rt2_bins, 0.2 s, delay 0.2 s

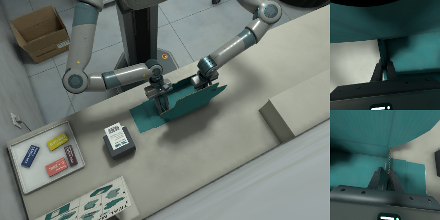R 564 -136 869, 50 1 -86, 2 -100 0, 30. L 543 97 878, 0 9 -100, 2 -100 -9, 14. Base. Camera 971 -382 2084, -31 19 -93, 42 91 5

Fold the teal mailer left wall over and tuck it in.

0 121 125 157 126 158 128 194 129 128 126 122 128 128 239 128 128 128
